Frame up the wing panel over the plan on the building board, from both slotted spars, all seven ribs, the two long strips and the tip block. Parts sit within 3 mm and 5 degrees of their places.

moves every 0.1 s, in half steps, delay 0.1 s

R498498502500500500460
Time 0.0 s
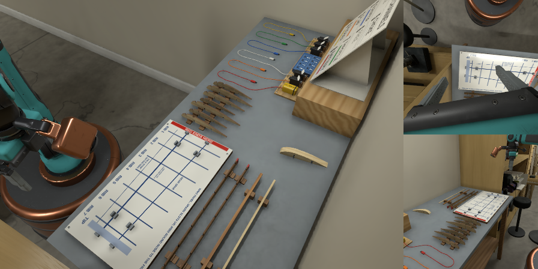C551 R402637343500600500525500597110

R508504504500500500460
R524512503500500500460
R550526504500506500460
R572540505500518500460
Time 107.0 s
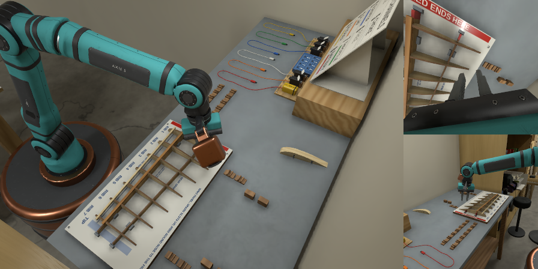C551 R499685384514597482598488514026

R639496510482448493500
R641496510482448493500
R641496510482450493500
R641496512482450491500
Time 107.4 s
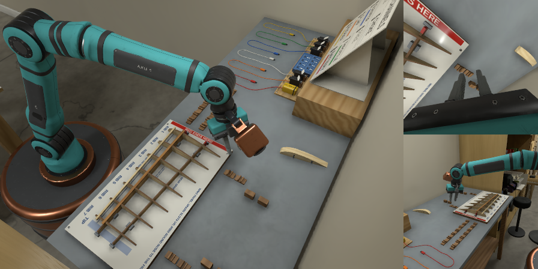C551 R523685386524594477589488545026

R641496510482450491500
R641496510482450491500
R641496512482450493500
R641498512482450493500
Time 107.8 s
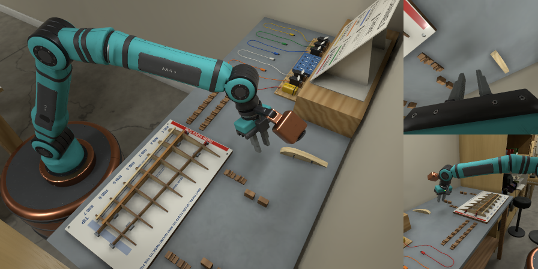C551 R545685388534591476573491568026

R639502512482448493500
R639508510482448491500
R625524510482452493500
R607542509484458493500
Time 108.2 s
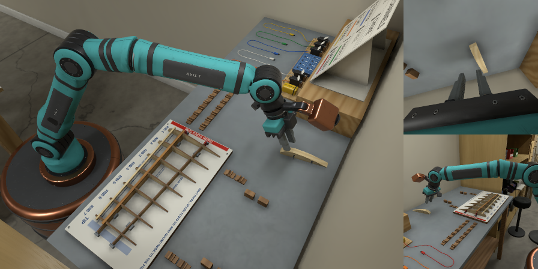C551 R566686390543588478552496585026

R574550507488468495500
R542548504
R518534501498490496500
R504520500
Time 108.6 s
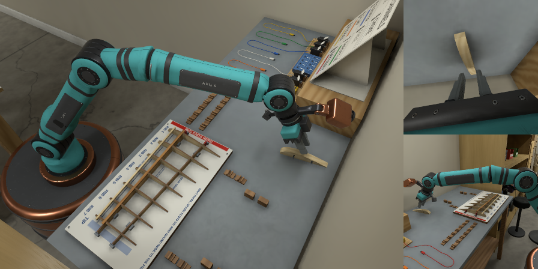C551 R575694391547586479540500592026

hold
hold
hold
hold
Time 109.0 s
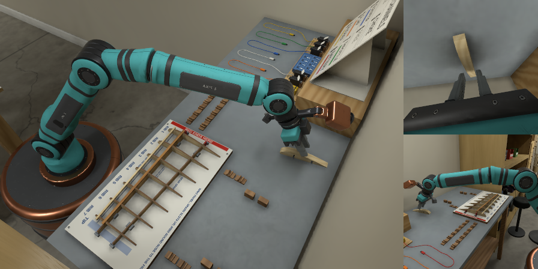C551 R576695391548585480539500592026

hold
hold
hold
R498498498
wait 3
R498496500500500500512
R496500500
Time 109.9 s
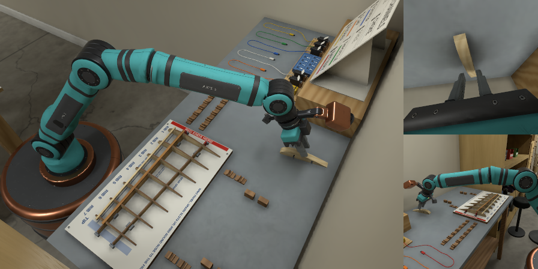C551 R576696391548585480539500592026

R496504500
R496508500
R498510500
R498512500
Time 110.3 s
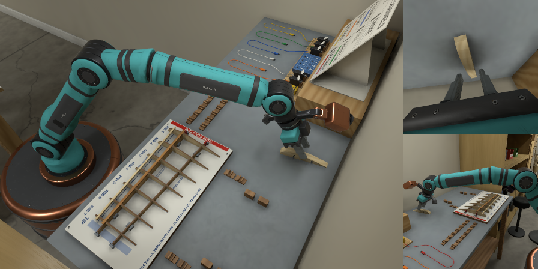C551 R575696391548585480539500592038

R498514500
R498514500
R498514500
R498512500
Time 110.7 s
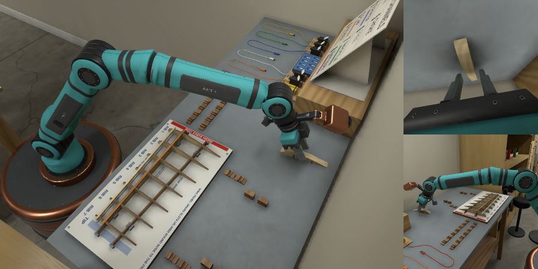C551 R575699391548585480539500592038

R498512500
R498508500
hold
hold
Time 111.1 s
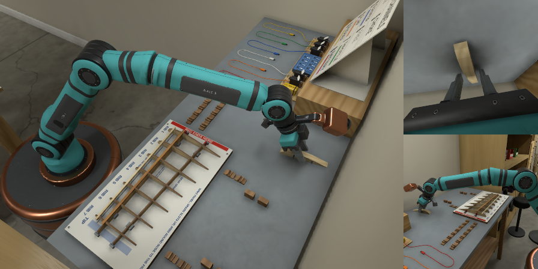C551 R575701391548585480539500592038

hold
R498498502500500500480
hold
hold
hold
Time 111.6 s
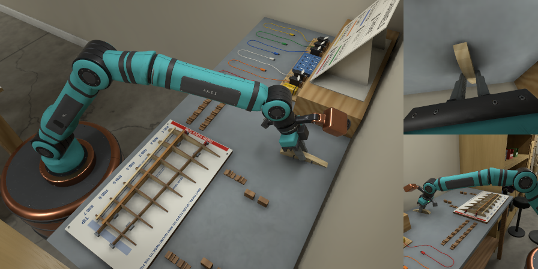C551 R575701391548585480539500592019

hold
R498486500
R496470498
R490440496
R482412493
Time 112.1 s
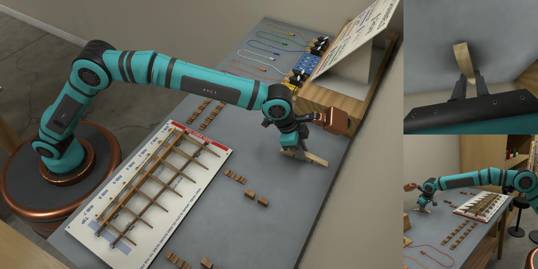C551 R575700391548585480539500592020

R455398482500502500500
R424402467
R392426455500504500500
R371452446500504500500
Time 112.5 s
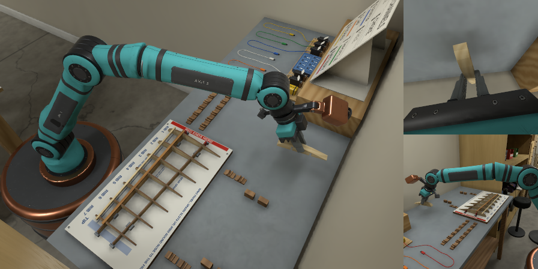C551 R569686388548585480540500592020

R361476440500506500500
R357488438500506500500
R355494438
R353496439500506500500
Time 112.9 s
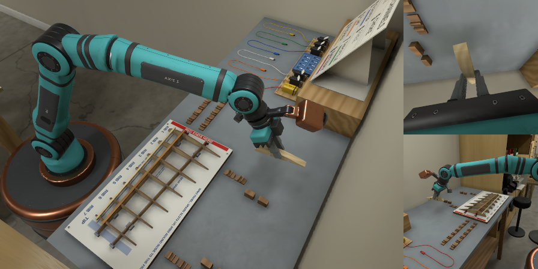C551 R545682377548585478542499591020

R353498439
R353498439498506500500
R353498439
R353496439500506502500
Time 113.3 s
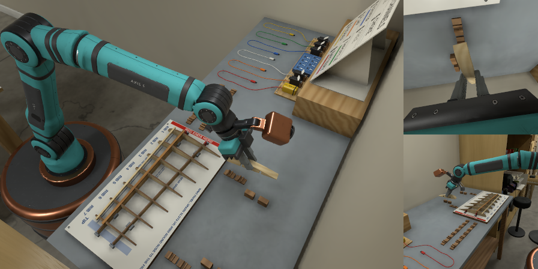C551 R523682367548585477545499589020

R353498441
R355498438500506502500
R355498438
R355498438498506500500
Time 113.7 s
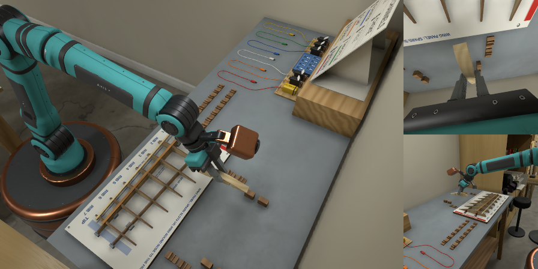C551 R504682359547585476547499588020

R355496440
R355496440500506502500
R355496440500506502500
R355498440500506502500
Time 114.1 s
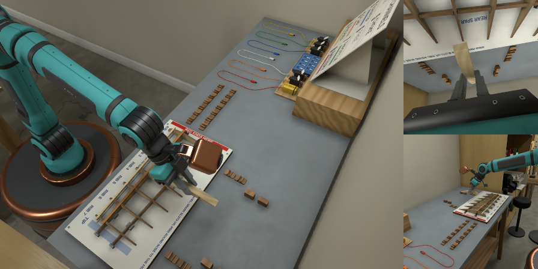C551 R482681349546585475549500587020

R353498441
R353498441500506500500
R353498439
R355498438500506502500
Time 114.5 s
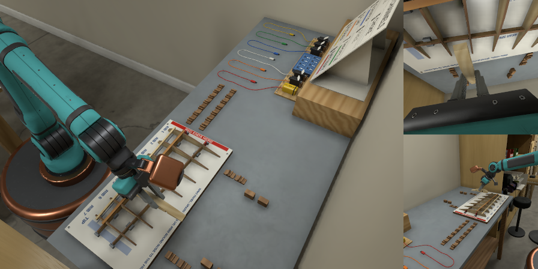C551 R457682338546585473552499586020

R355502440498506502500
R357506440
R370524448498504502500
R390540455500504502500
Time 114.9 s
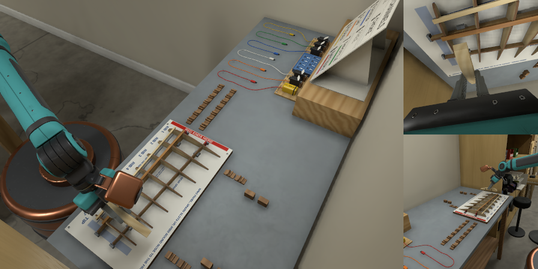C551 R438682329545585472553499585020

R423552469500504502500
R455548482
R480536493
R492522500
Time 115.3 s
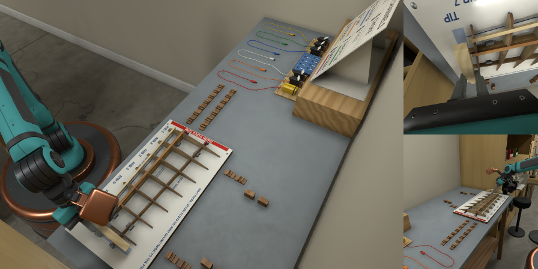C551 R426690324544585472555500584020

hold
hold
hold
hold
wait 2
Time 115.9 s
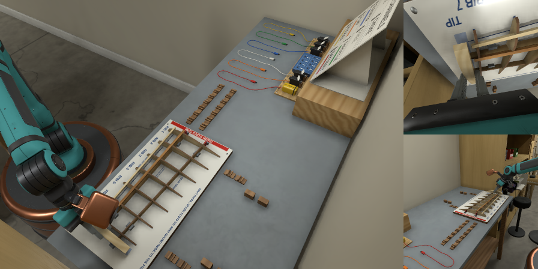C551 R426692324543585471555500583020

hold
R500496504
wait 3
R498498502
R498500502
R496504502
R496508502
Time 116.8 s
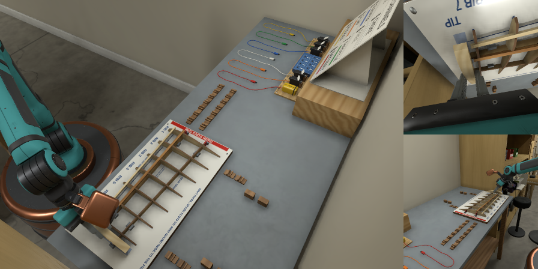C551 R426692324543585471555500583020

R496510502
R498512502
R498512504
R498512504
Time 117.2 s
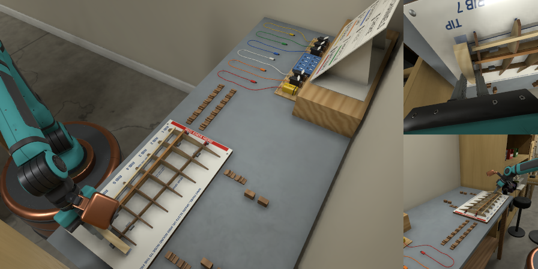C551 R426694324543585471555500583020

R498512504
R500512502
R500512502
R500508502
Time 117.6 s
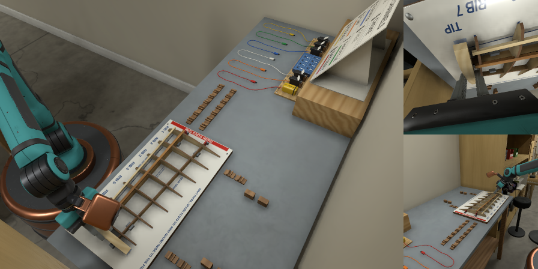C551 R426696324543585471555500584020

R498504502
hold
hold
hold
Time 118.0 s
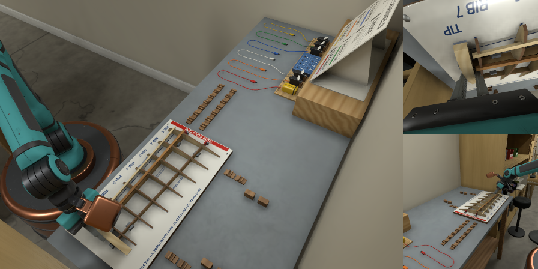C551 R426697324543585471555500584020

R498498502500500498504
hold
R498494502
R500486502500500500500
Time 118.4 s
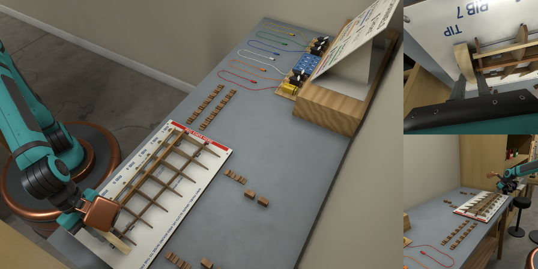C551 R426698324544585471555499583024

R500474502
R500462502
R498452502
R498450502
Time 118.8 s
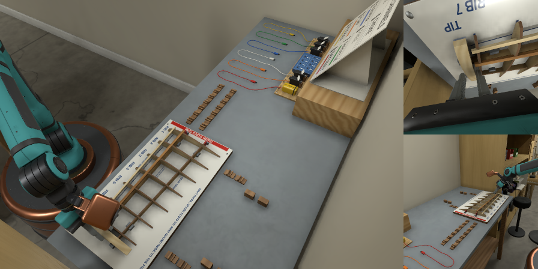C551 R426693324544585472555500583024

R498454502
hold
R498482502
hold
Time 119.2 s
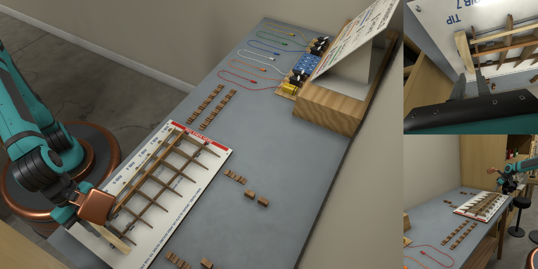C551 R426688324544585472555500583024

hold
hold
R500478504500500500540
R502458506500500500540
R509426518500500500540
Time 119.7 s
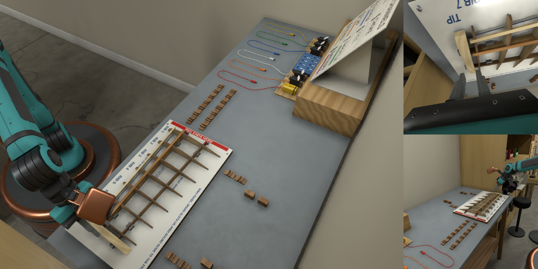C551 R426687324544585472555499583045

R517402531500500500540
R528386553500500500537
R537382566
R539394572
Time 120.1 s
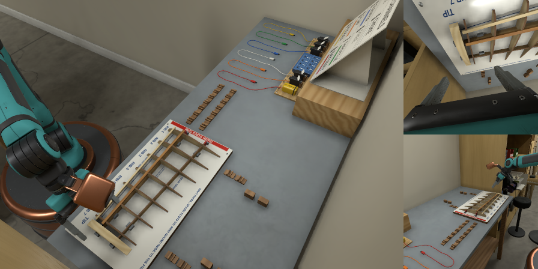C551 R429673329544585472555499583110

R539408570
R531432557
R522454541
R511472526
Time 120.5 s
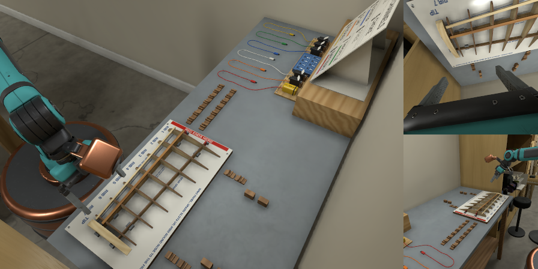C551 R434660339543585472555500583110

R507484514
R502492508
hold
hold
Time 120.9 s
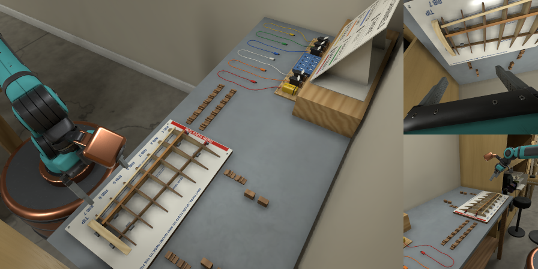C551 R436657341544585472555500583110

hold
hold
hold
hold
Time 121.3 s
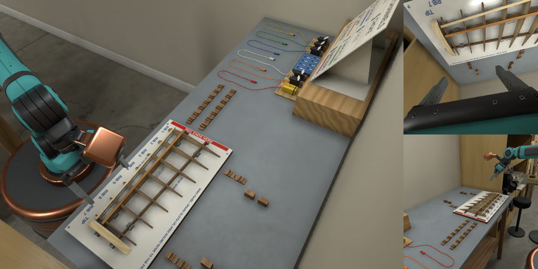C551 R436657341544585472555499583110

hold
hold
hold
hold
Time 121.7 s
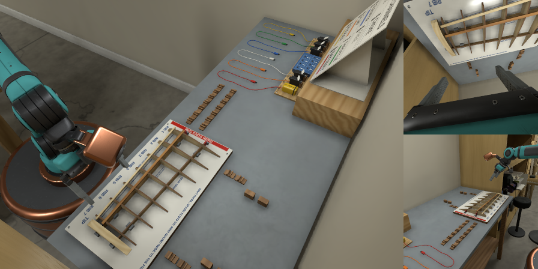C551 R436657341544585472555499583110

done
